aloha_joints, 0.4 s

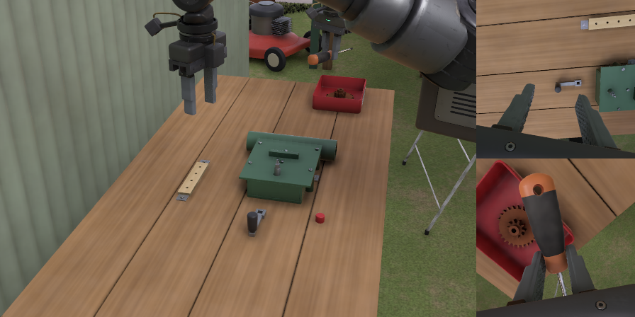R joints 98 43 -128 60 -62 24 -146, 593 -508 121, 1 6 -100, 97 -23 0, 26. L joints 123 34 -121 111 -70 21 -17, 498 269 282, 0 1 -100, 0 -100 -1, 52. Torso joints 799. Base. Camera -100 1060 721, 48 -73 -49, -84 -54 -1
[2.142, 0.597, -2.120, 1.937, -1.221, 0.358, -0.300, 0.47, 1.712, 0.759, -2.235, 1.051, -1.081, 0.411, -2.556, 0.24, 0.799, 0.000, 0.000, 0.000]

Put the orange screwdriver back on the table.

[2.145, 0.600, -2.119, 1.944, -1.222, 0.358, -0.297, 0.47, 1.715, 0.758, -2.233, 1.056, -1.083, 0.408, -2.552, 0.00, 0.799, 0.031, 0.002, 0.153]
